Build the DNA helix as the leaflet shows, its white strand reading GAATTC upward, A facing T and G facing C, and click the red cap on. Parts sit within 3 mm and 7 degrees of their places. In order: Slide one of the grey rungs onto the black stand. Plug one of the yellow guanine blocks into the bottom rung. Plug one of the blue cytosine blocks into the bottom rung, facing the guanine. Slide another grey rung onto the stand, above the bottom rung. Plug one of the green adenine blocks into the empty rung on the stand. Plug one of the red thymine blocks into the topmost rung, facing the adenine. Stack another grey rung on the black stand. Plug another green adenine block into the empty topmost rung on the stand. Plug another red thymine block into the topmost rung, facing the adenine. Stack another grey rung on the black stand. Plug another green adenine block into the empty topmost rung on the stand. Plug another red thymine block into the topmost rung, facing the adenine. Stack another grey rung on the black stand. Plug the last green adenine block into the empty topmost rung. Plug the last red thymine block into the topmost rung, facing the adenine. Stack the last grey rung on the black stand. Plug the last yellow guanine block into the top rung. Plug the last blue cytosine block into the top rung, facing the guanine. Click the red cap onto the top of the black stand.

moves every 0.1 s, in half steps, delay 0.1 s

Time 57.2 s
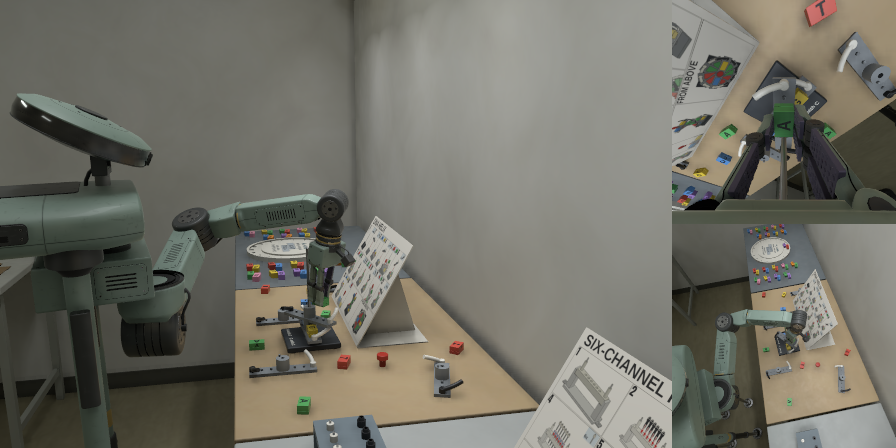C512 R484628619485598514433500426023e405585622

hold
R500516500500502500500
R500530500500502502500
R500534500
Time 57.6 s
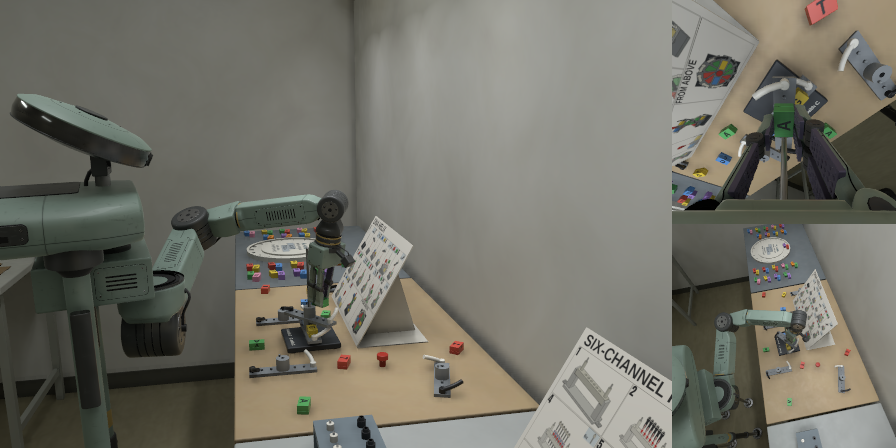C512 R484630619485598514433500426023e405584622

R500530500
R500524500
R500516500
R500510500
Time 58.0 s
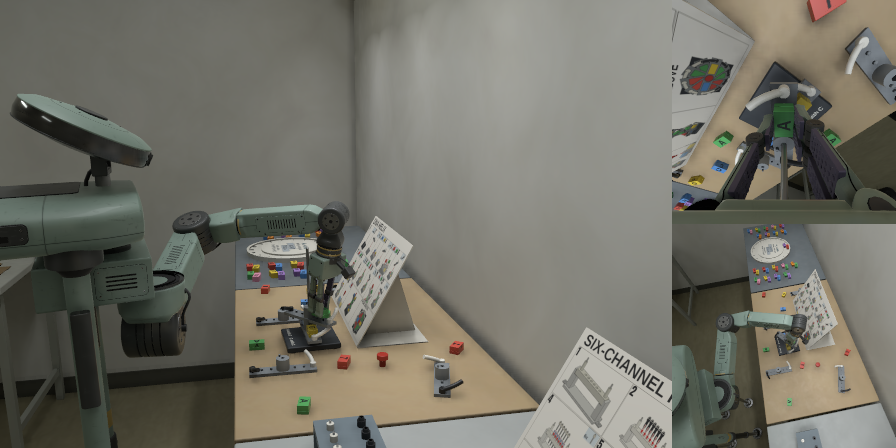C512 R484636619484598514432500426023e405587623

R500508500
R500508500
R500506500
R500504500
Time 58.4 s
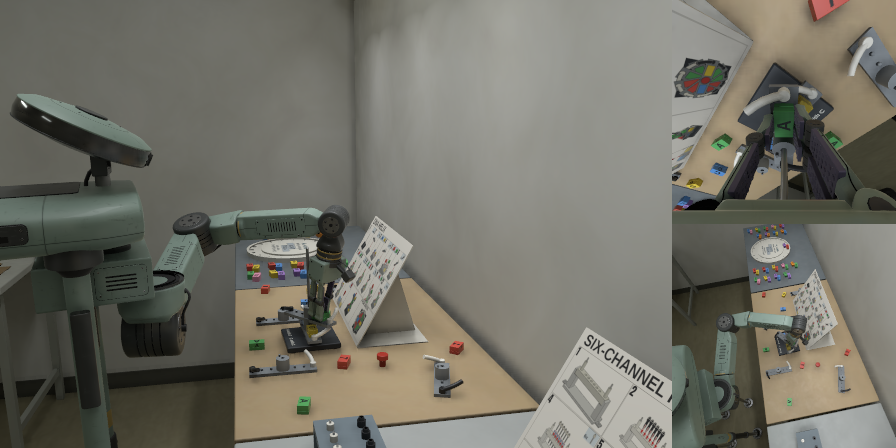C512 R484638619484598514432500426023e405588624

hold
R500500500
hold
R500500500500500500512
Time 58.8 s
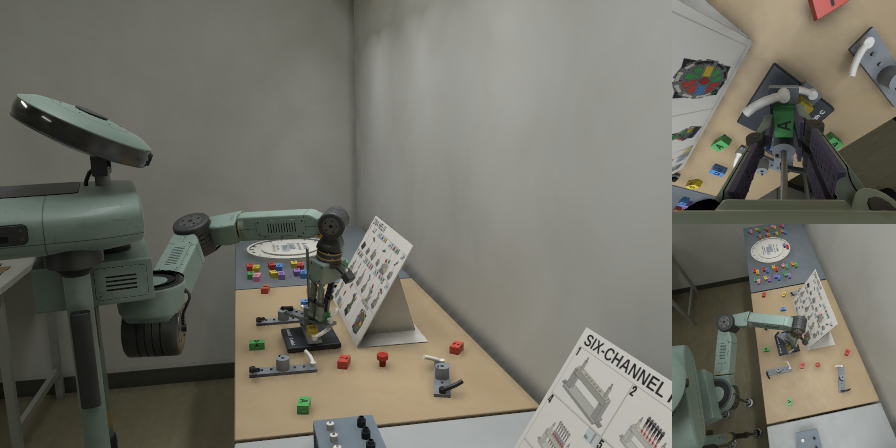C512 R484639619484598514432500426023e405588624

hold
hold
hold
R500496500
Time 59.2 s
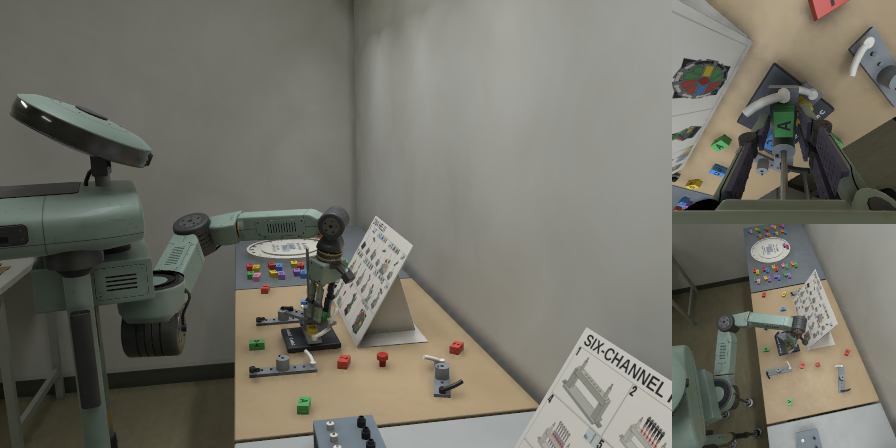C512 R484639619484598514432500426035e405588624

R500478500
R504458498500502500500
R522450485500512500500
R549452472498526498500
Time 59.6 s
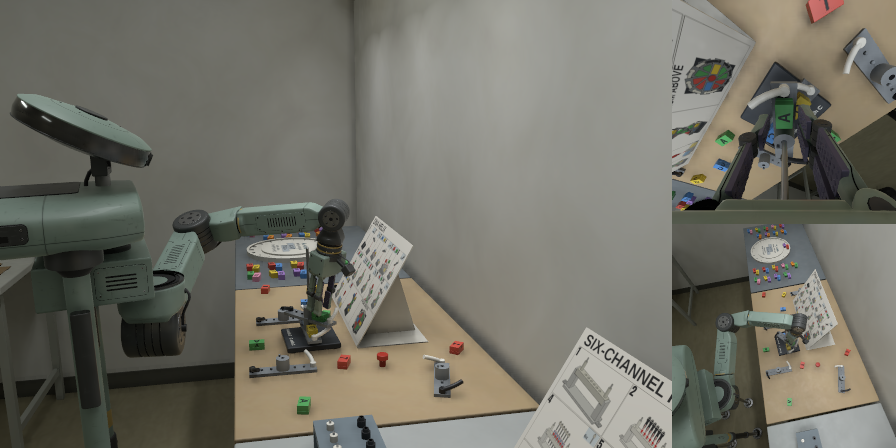C512 R485633618484598514431500427035e405586623

R580470459498542498500
R601492450498552498500
R611510453498556498500
R618516460498556498500
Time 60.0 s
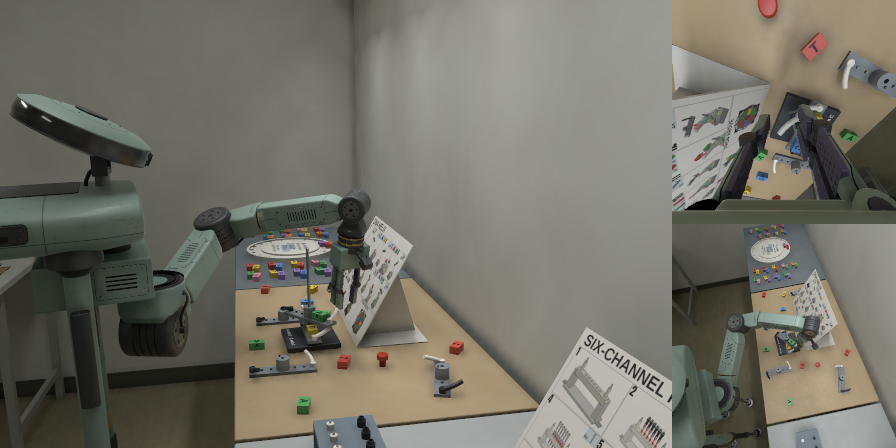C512 R503628609490598516412499453035e420584620

R621522470500554498500
R623528480500552498500
R622530490502552498500
R620532496502552498500
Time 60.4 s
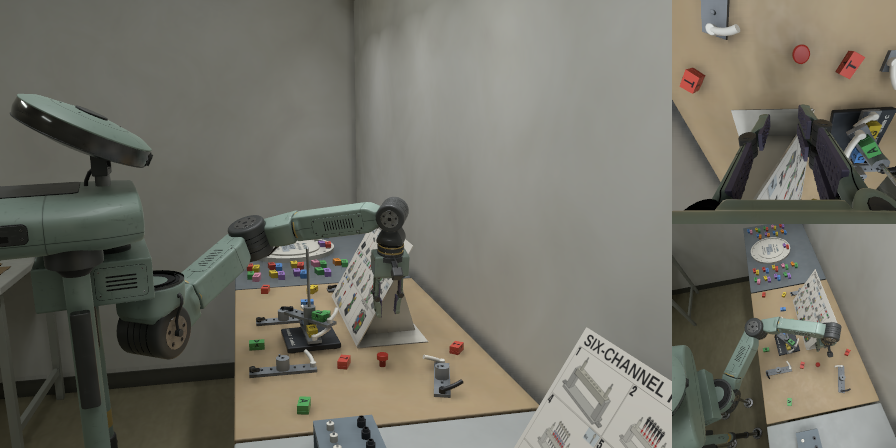C512 R529633604497598518400499491035e442589614

R623534500502554498500
R623534500504554498500
R611530502504550496500
R599526503504546496500
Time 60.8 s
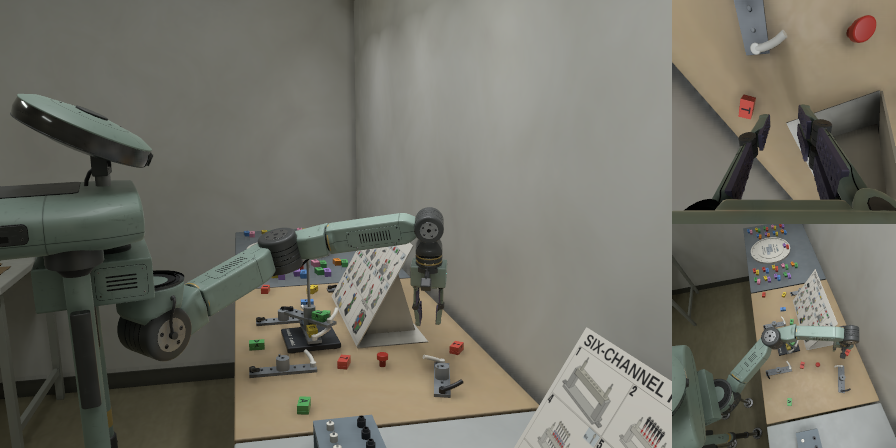C512 R555639604504598518405499530035e461594602

R573522504504534496500
R553516502504524496500
R527508503502514498500
hold
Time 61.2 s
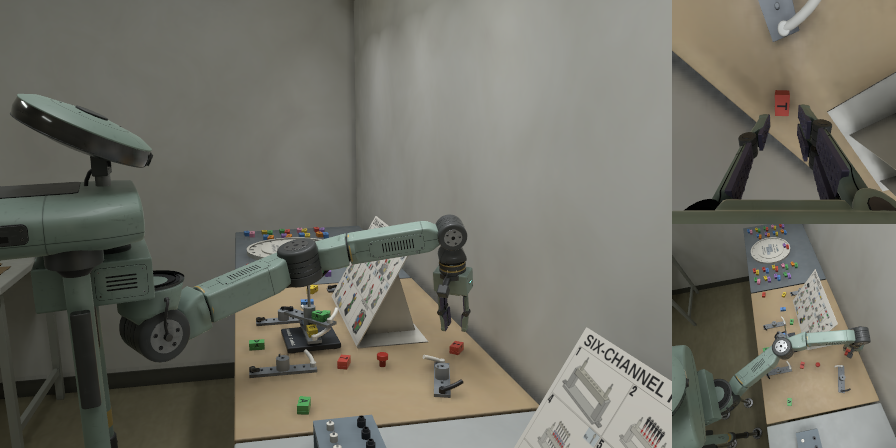C512 R569643604510598518414500551035e473598590

hold
hold
hold
hold
R502520502
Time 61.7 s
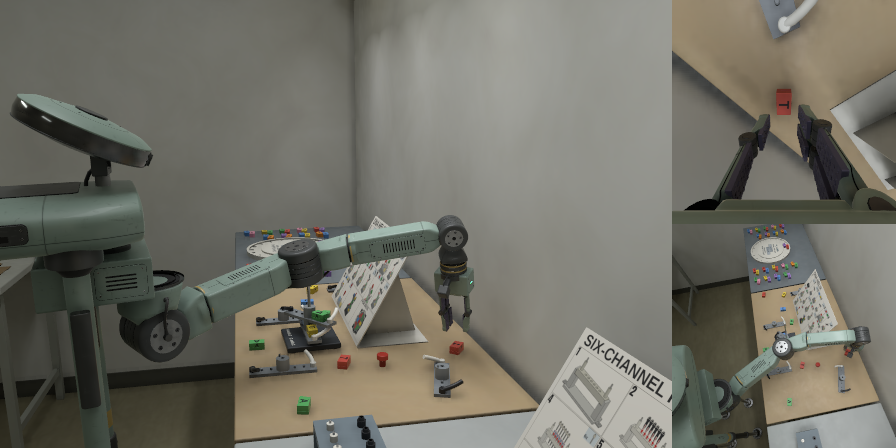C512 R569643604510598518415500552035e474599589

R502538502500498498500
R500546502
R500542500
R500536500
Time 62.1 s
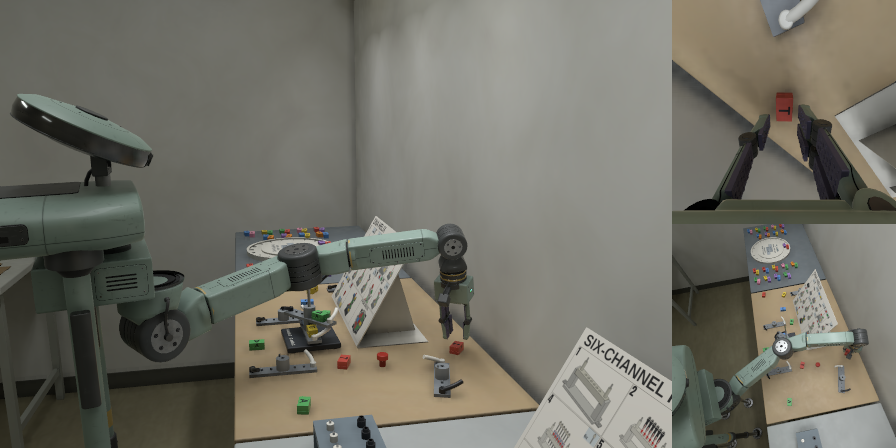C512 R570650605511598518414501551035e473602591

R500528502
R500518500
R500510500
R500504500
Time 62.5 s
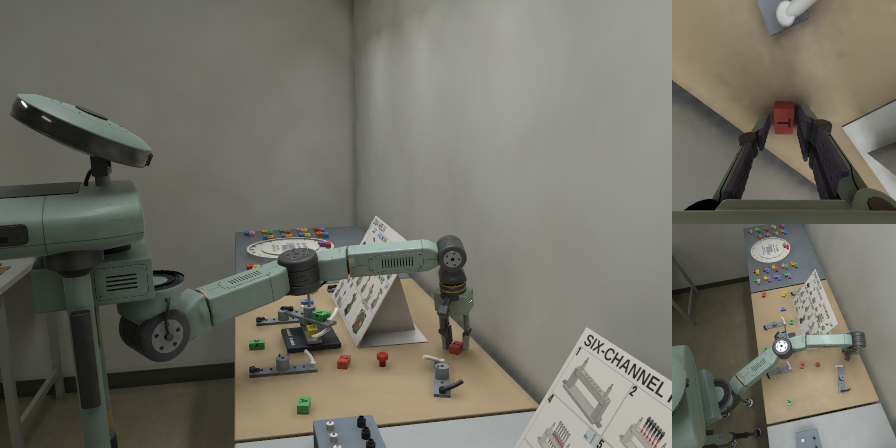C512 R570656605511598518414501551035e473605592

hold
hold
R500500500500500500465
hold
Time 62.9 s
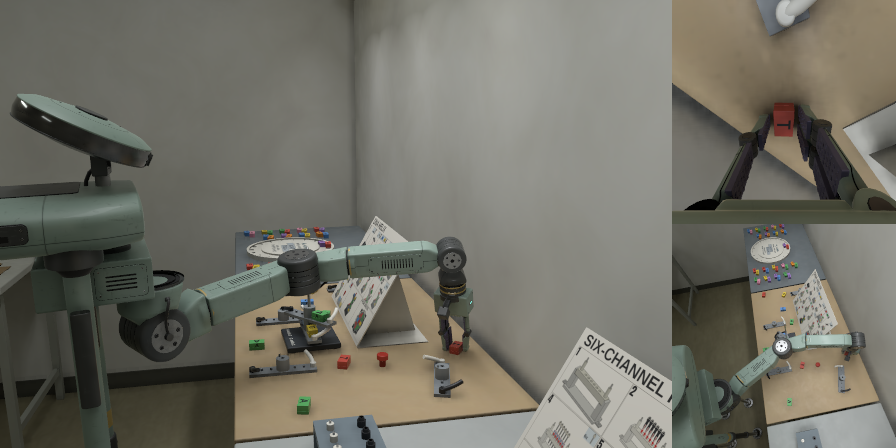C512 R570657605511598518414501551035e473605593

hold
hold
hold
hold
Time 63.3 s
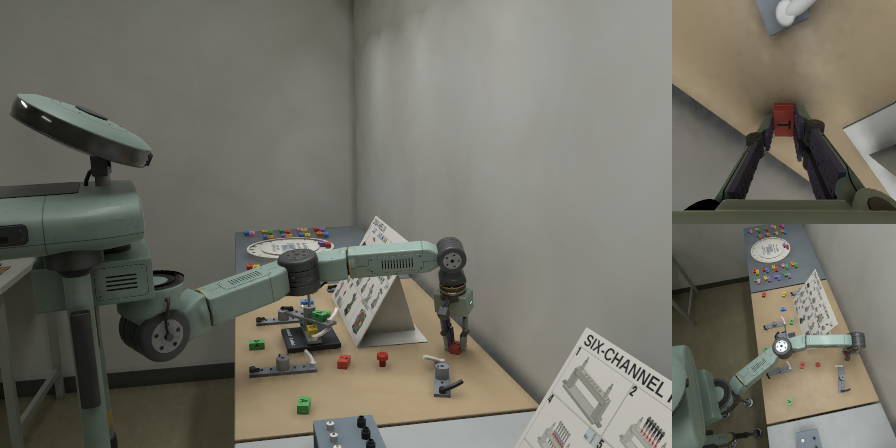C512 R569657605511598518414501551024e473605593

hold
hold
R500496500
R500482500
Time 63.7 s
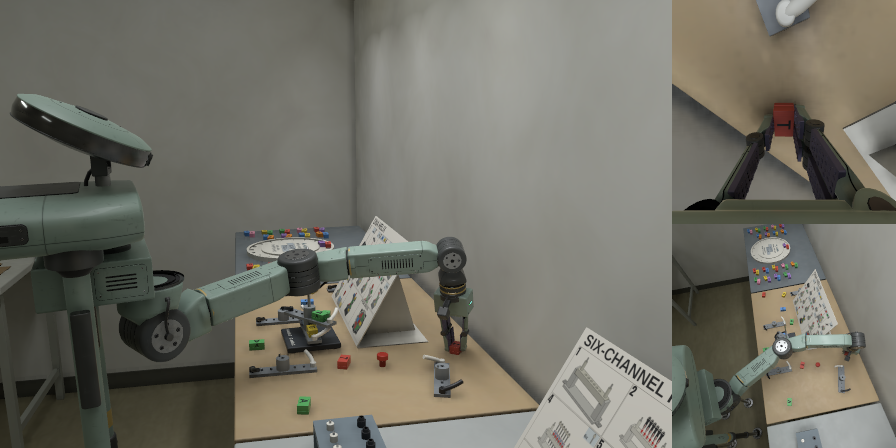C512 R570657605511598518414501551023e473605593

R500466500
R500450498
R500446498
R500466500
